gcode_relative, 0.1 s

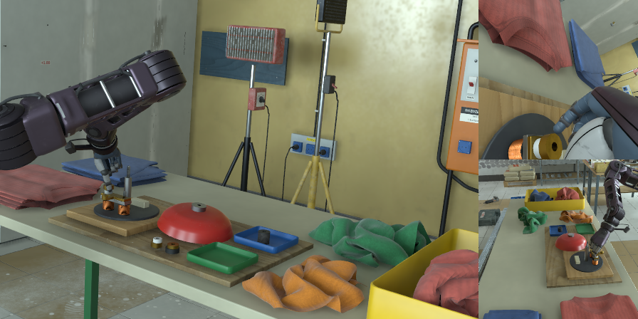R 501 5 102, 19 -17 -97, 67 74 0, 22, tips 12 15 104, 13 63 105, 5 37 62, -8 34 52, -18 33 47. Base. Camera -644 -1062 505, 84 51 -20, 53 -84 7

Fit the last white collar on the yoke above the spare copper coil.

G91 G1 X0.0 Y-0.2 Z5.2 A0.0 B0.0 C0.0 S21.4
